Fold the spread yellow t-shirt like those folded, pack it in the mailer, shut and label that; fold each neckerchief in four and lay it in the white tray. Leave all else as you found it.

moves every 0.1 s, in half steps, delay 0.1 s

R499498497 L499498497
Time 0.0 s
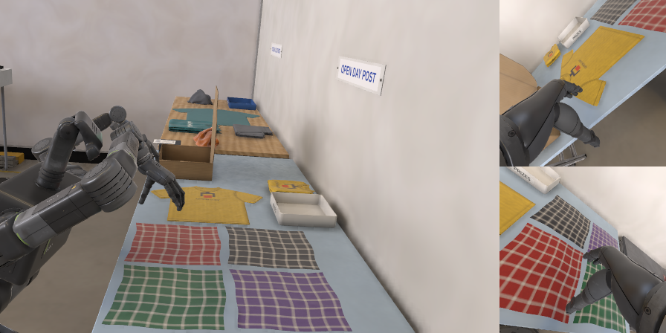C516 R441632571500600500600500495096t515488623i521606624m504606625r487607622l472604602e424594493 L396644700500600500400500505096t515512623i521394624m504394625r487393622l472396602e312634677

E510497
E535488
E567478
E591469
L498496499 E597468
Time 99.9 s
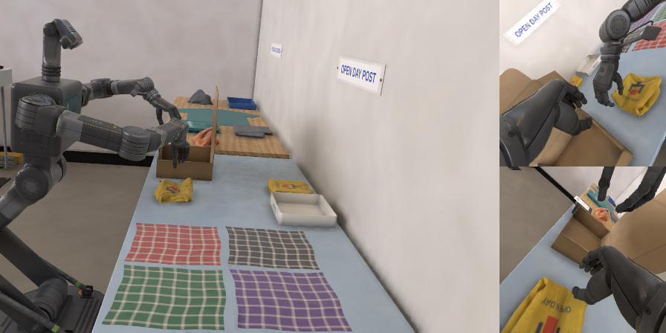C516 R429645721500599513496487599041t515519624i521575625m504575625r487575622l473577610e408600617 L416612745523597489412526539030t515476624i521431625m504431625r487430622l473428610e323585808

R498496476 L498496476 B501510500
R500498474 L500496472 B500511501
R500498474 L500498472 B501512500
R500498472 L500498472 B500513500
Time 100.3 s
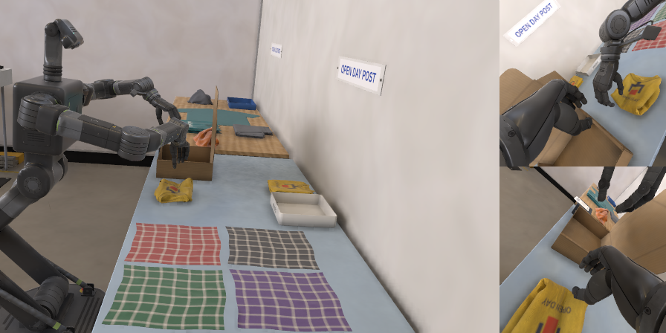C516 R429645721500599514496487599041t515519624i521575625m504575625r487575622l473577610e408601617 L416612745523597489412526539030t515476624i521431625m504431625r487430622l473428610e326586812

R498496472 L498498472 B501514500
R500498470 L498498470e524502496 B500514501
R498498470 L498496468e524496496 B501514500
R501500466500502500500 L501496466e529500494 B500515500
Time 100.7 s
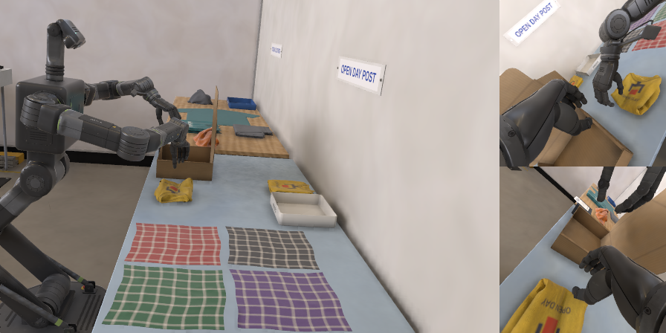C516 R429645721500599514496486599041t515519624i521575625m504575625r487575622l473577610e407601618 L415612745524597489412526539030t515476624i521431625m504431625r487430622l473428610e330587817

R499496464 L499496464 B501515500
R501500464 L499500466 B500516501
R499496466 L499498466 B501516500
R501498464 L501498464 B500517500
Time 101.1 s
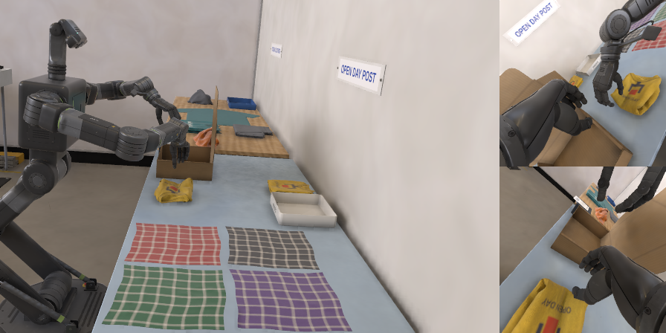C516 R429645721500599514497486599041t515519624i521575625m504575625r487575622l473577610e406601618 L415612745523597489412526539030t515476624i521431625m504431625r487430622l473428610e336588821

R499498466 L501498464 B501517500
R501498462e494496469 L499498462 B501517501
R501498462e493496467 L499498462 B501517500
R501498462e492498469 L499498460 B500518500
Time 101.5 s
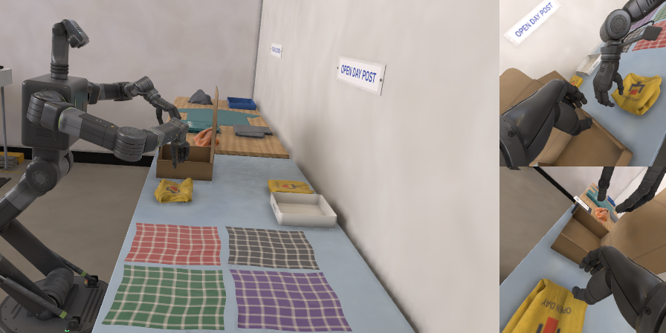C516 R429645721500599513497487599041t515519624i521575625m504575625r487575622l473577610e404602619 L416612745524597489412526539030t515476624i521431625m504431625r487430622l473428610e343589826

R499498462e490500469 L499496460 B500519500
R499498462 L499498462 B501518501
R499496460 L501498462 B501518501
R501498460 L501498460 B501518500
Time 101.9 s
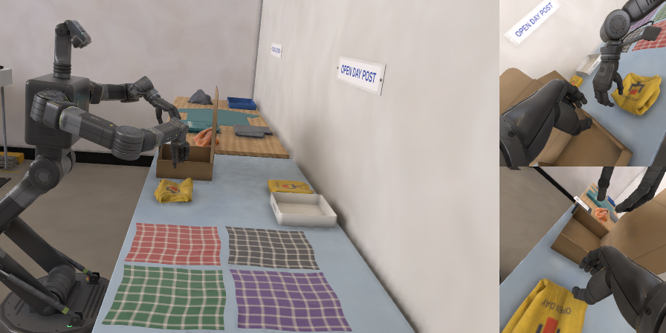C516 R429645721501599514497486599041t515519624i521575625m504575625r487575622l473577610e402601620 L415612745524597489412526539030t515476624i521431625m504431625r487430622l473428610e351591830

R501498458 L499498458 B500519500
R499498460 L497496460 B500519500
R497498462 L499498462 B500518501
R499498462 L499498462 B501518500
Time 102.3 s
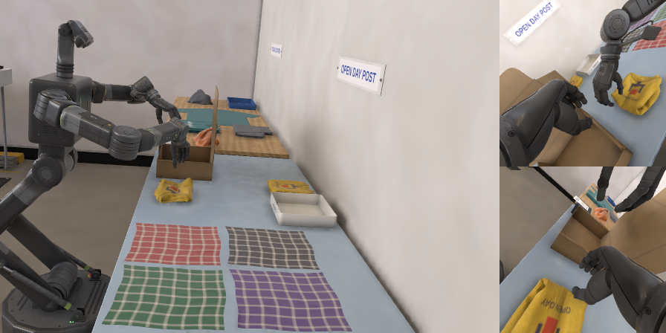C516 R429645721500599514497486599041t515519624i521575625m504575625r487575622l473577610e399602621 L415612745523597489412526539030t515476624i521431625m504431625r487430622l473428610e358592833

R501498462 L501498460500502500500 B501518500
R501498462 L501498460 B501519500
R499498462 L499498460e534496473 B501519501
R499498464 L497498464 B501518500
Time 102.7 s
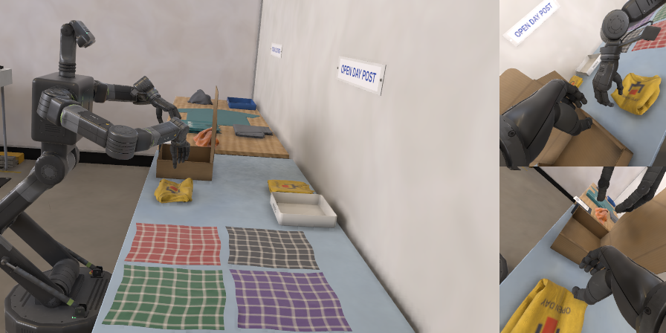C516 R429645721500599514497486599041t515519624i521575625m504575625r487575622l473577610e396602623 L416612745523597489412526540030t515476624i521431625m504431625r487430622l473428610e366593835

R501498464 L499496464 B500517500
R501498462e486494475 L501498462 B500517500
R499498462 L499498464 B500517501
R499498464 L499498466 B501517501
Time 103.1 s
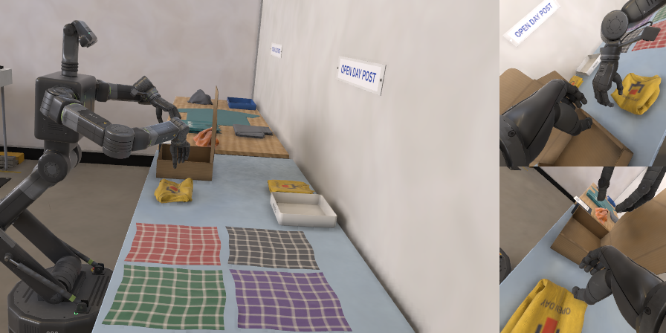C516 R429645721500599514496486599041t515519624i521575625m504575625r487575622l473577610e392602625 L416612745523597489412526540030t515476624i521431625m504431625r487430622l473428610e372592836

R499498468 L501498468 B501517500
R500498470 L501498468 B501516500
R501498468 L499498468 B500516500
R499498468 L499498468 B500515500
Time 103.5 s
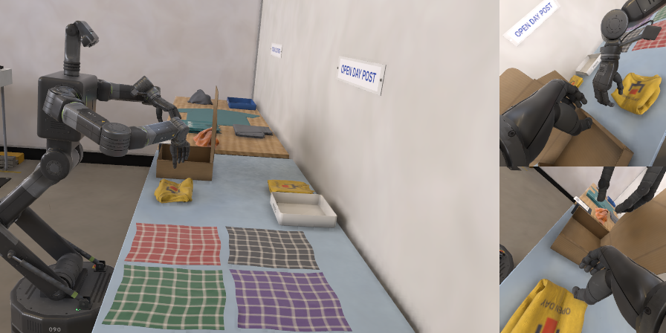C516 R429645722500599514496486599041t515519624i521575625m504575625r487575622l473577610e389601628 L416612746523597489412526540030t515476624i521431625m504431625r487430622l473428610e377593837

R499498468 L498498470 B500515500
R498498472 L498498472 B501514500
R500498472 L500498472 B501513501
R500498476 L500498474 B501513500
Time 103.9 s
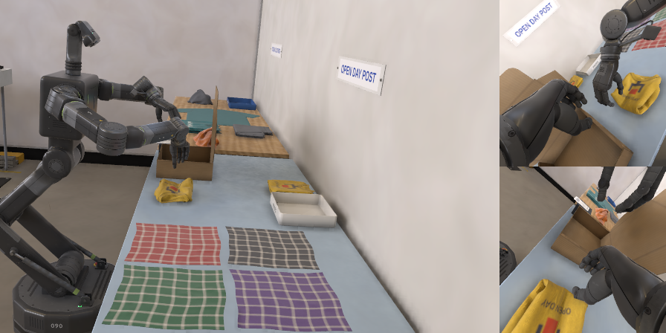C516 R429645721500599514496486599041t515519624i521575625m504575625r487575622l473577610e386601630 L415612745523597489412526540030t515476624i521431625m504431625r487430622l473428610e381593837

R500498476 L498498476 B500512500
R500498476 L498496478 B500512500
R498498480 L498498480 B500511501
R500498480 L498498480 B500510500
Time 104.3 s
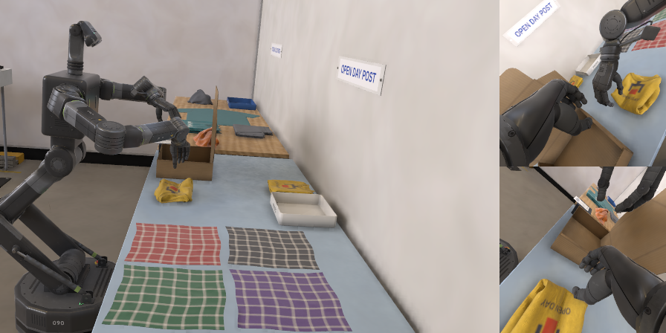C516 R429645722500599514496486599041t515519624i521575625m504575625r487575622l473577610e383601632 L416612746523597489412526539030t515476624i521431625m504431625r487430622l473428610e384593837

R500498482 L500500482 B500509500
R500498482e493492489 L500498482e507492483 B501509500
R497498484 L500498482 B501509500
R499496486 L499496488 B500508500
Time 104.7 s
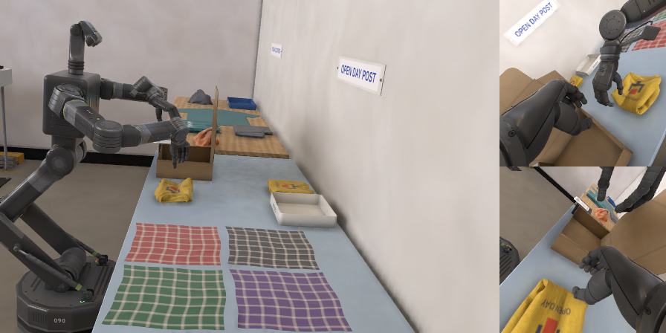C516 R429645722500599514496486599041t515519624i521575625m504575625r487575622l473577610e381601634 L415612745523597489412526539030t515476624i521431625m504431625r487430622l473428610e385592837

R499498488 L497498490 B500506500
R499498490 L497496490 B500505500
R499498490 L499498490 B500505500
R499498492 L501498492 B500505500
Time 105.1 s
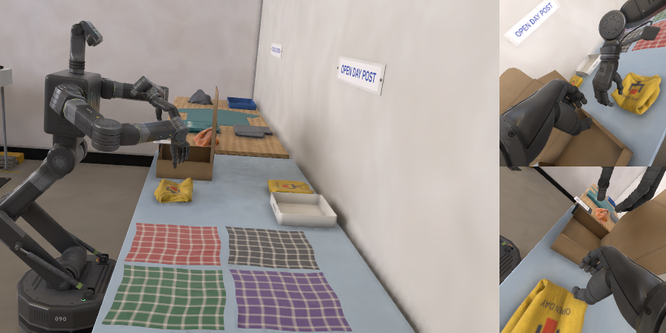C516 R429645722500599514496486599041t515519624i521575625m504575625r487575622l473577610e380600636 L415612746523597489412526539030t515476624i521431625m504431625r487430622l473428610e386591838

R498496496 L498498496 B500504500
R498496498500500500500 L496498498
R498498498 L496498498 B500502501
hold
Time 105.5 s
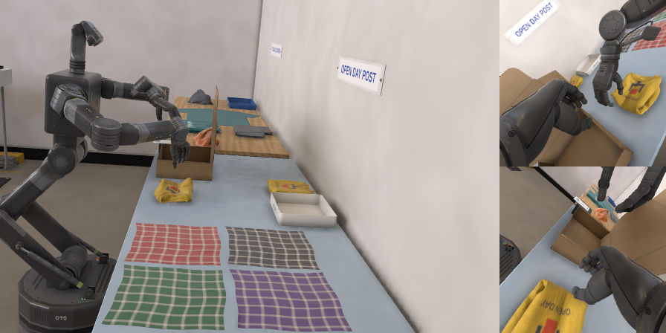C516 R429645722500599514496486599041t515519624i521575625m504575625r487575622l473577610e379600637 L415612746523597489412526539030t515476624i521431625m504431625r487430622l473428610e387591838

L498498500
hold
hold
R492498497r500501500 L510500503500508500500t500503500i500497500m500497500r500498500l500497500
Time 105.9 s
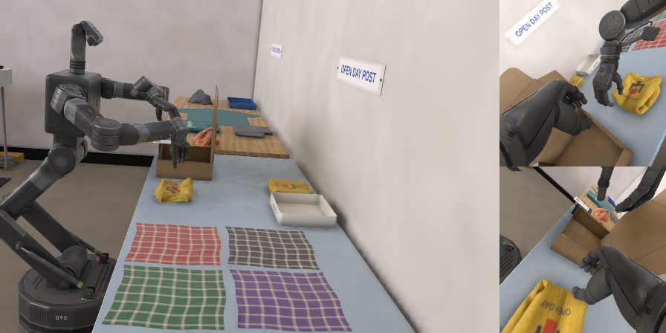C516 R429645722500599514496486599041t515519624i521575625m504575625r487575622l473577610e379600637 L415612746523597489412526539030t515476624i521431625m504431625r487430622l473428610e387591838

R487500493498500500500 L524502504500516500500t500506500i500494500m500494500r500494500l500494500
R479500490496500500500 L540508503502524500500
R475502488494500499500 L546512500502530500500
R475502486494502499500 L548516498500532502500
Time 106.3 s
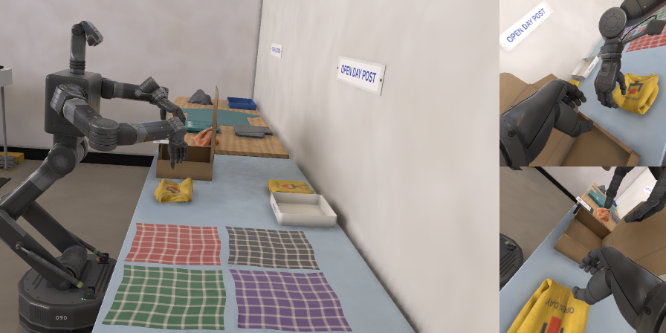C516 R426645720500599512496488599041t515519624i521575625m504575625r487576622l473577610e378600635 L421614746522597488417525550040t515481624i521425625m504425625r487425622l472423610e386592841

R475504488494502501500 L547518496500534502500
R477504490494500501500 L545522494500534500500
R479504492494500501500 L543524492500534500500
R483504492 L539526489500532500500
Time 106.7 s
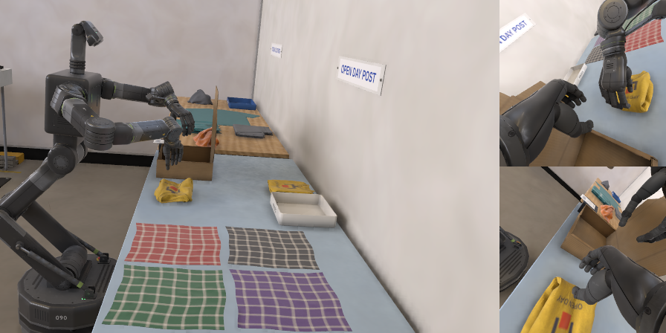C516 R422646717500600508497492600041t515519624i521575625m504575625r487576622l473577610e375599633 L430618744517597484431524568041t515481624i521425625m504425625r487424622l472422610e384595843

R484504495496500500500 L535526487502534500500
R488506497494500499500 L529528484502534500500
R492506499494500499500 L526530482500534500500
R494506501492500499500 L522534476500530500500
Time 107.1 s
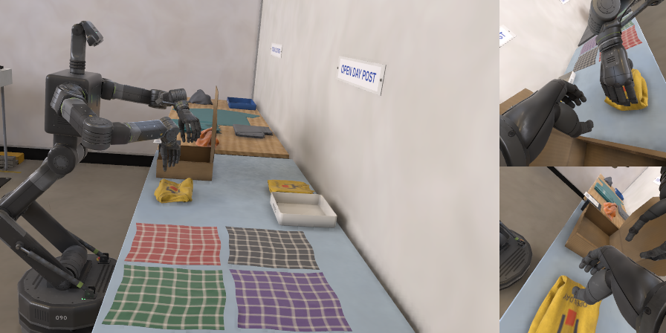C516 R420648716500600505497495600041t515519624i521575625m504575625r487576622l473577610e373598631 L438624741512598481448522583041t515481624i521425625m504425625r487424622l472422610e385597840

R496506504490500499500 L519536469500528500500
R497506506490500499500 L517538461502526498500
R497506506490500501500 L518544453502524498500e515518439
R497508508488500501500 L517548445500524500500e514518429
